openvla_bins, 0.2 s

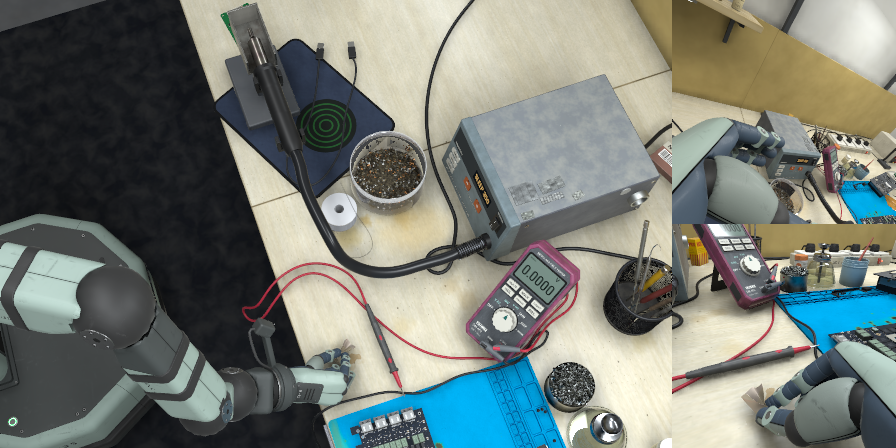R 7 197 1375, 32 -32 89, 91 38 -19, 0, tips 14 32 105, 14 44 106, 6 36 60, -8 34 53. L -184 -395 1228, 26 95 -16, -95 22 -21, 81, tips 13 10 103, 18 -89 104, 3 -89 105, -11 -90 102. Camera 1355, -3 -39 -92

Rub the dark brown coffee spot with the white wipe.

132 132 126 128 128 128 1 128 128 128 128 128 128 128 128 128 128 128 128 128 128 128 128 128 128 255 128 128 128 128 128 128 128 128 128 128 128 128
